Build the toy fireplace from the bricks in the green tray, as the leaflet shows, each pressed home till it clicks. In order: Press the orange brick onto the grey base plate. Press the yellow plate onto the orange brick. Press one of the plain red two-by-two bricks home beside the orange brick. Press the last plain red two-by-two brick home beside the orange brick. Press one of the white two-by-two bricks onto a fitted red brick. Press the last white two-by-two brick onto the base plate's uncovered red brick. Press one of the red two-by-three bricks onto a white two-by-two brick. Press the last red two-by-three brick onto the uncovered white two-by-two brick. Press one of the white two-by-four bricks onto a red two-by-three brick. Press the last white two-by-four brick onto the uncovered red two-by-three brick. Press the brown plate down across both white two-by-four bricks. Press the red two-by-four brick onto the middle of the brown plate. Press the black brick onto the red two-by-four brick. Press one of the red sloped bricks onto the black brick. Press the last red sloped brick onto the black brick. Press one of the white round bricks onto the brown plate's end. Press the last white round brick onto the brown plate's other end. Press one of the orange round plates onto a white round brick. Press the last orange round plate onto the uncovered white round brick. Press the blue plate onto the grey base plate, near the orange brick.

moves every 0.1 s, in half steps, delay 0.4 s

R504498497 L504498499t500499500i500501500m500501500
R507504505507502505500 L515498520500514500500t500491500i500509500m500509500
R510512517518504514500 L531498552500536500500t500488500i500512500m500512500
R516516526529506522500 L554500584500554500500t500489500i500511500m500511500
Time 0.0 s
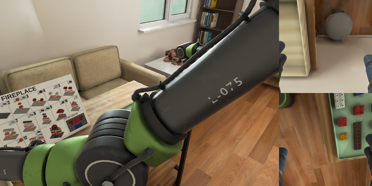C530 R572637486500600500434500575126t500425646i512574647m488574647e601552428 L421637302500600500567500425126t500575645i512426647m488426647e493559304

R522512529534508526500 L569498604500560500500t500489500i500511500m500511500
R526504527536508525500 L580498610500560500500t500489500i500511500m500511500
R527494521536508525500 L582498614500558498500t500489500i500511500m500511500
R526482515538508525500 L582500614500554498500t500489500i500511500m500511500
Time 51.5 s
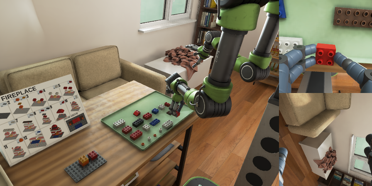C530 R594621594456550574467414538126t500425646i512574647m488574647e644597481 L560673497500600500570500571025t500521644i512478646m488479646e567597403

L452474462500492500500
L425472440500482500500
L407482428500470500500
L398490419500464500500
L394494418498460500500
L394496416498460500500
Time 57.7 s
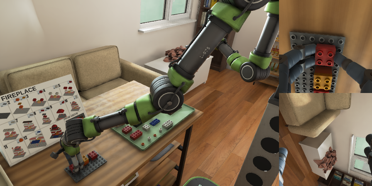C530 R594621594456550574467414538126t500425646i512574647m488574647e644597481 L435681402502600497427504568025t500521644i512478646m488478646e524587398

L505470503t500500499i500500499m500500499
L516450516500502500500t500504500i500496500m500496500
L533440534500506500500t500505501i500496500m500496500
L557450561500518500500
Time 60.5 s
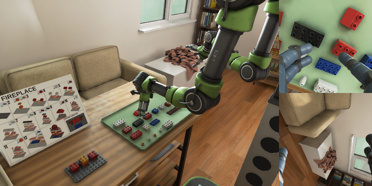C530 R594621594456550574466414538126t500425646i512574647m488574647e644597481 L514670494499600498538502593043t500531645i512470647m488470647e560597410

L586504599504538499500
L571512579504526497500
L552520556
L528516528
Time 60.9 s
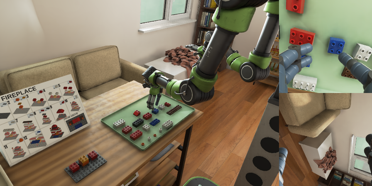C530 R594621594456550574466414538126t500425646i512574647m488574647e644597481 L530671512499600498559502581043t500531645i512470647m488470647e557595421

L512508513
L502502502500500500500
hold
hold
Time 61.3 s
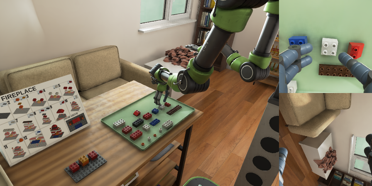C530 R594621594456550574467414538126t500425646i512574647m488574647e644597481 L541673525500600500570500572043t500531645i512470647m488470647e556591434

L500498498
hold
hold
L497498496
hold
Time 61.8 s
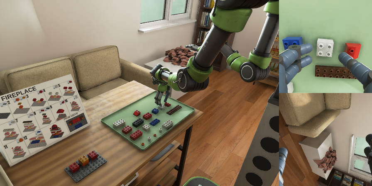C530 R594621594456550574467414538126t500425646i512574647m488574647e644597481 L542674526500600499570501571043t500531645i512470647m488470647e556590436

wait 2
L501522496
L501544496t500496500i500505500m500505500
L501546496t500492500i500508500m500508500
L500534498t500493499i500506499m500506499
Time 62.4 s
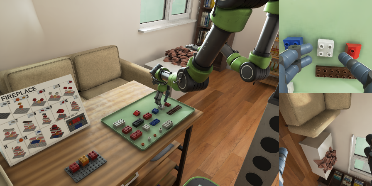C530 R594621594456550574467414538126t500425646i512574647m488574647e644597481 L542674526500600500570500571043t500531645i512470647m488470647e556590436

Lt500498500m500503500
Lt500495500i500505500m500505500
Lt500493498i500506499m500506499
Lt500483494i500513496m500513496
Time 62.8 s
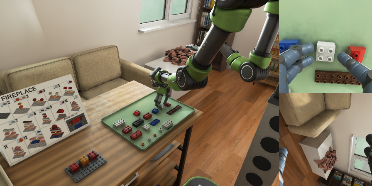C530 R594621594456550574467414538126t500425646i512574647m488574647e644597481 L542680526500600499570501571036t500527645i512474647m488474647e555589438

L502490498t500475488i500520492m500520492
L502478498t500477489
L500460498t500476489i500521492m500521492
L500450498t500477490
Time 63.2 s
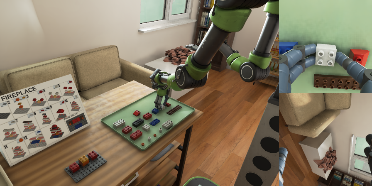C530 R594621594456550574467414538126t500425646i512574647m488574647e644597481 L542682526500600500570500571028t500523645i512478647m488478647e554588439

L499460496
hold
hold
hold
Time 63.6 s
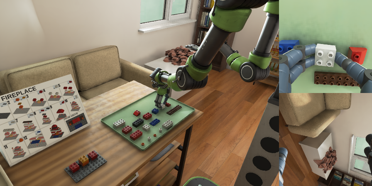C530 R594621594456550574467414538126t500425646i512574647m488574647e644597481 L542679526500600500570500571025t500521644i512478646m488478646e555589438

hold
L483486476500496500500
L461474453500492500500
L437474424500478500500
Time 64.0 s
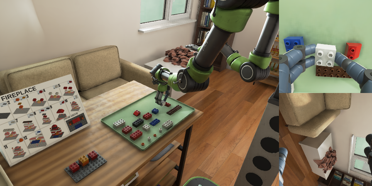C530 R594621594456550574467414538126t500425646i512574647m488574647e644597481 L542674526500600500570500571025t500521644i512478646m488478646e556590435

L423482410500466500500
L416494398500456500500
L413498397498454500500
L413500397498452500500
L415500396498452500500
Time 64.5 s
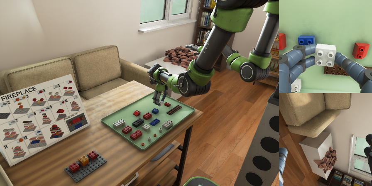C530 R594621594456550574467414538126t500425646i512574647m488574647e644597481 L536671520500600500566500575025t500521644i512478646m488478646e556593429

L415500394498452500500
L415500394498452500500
L413500397496452501500
L413500397496452501500
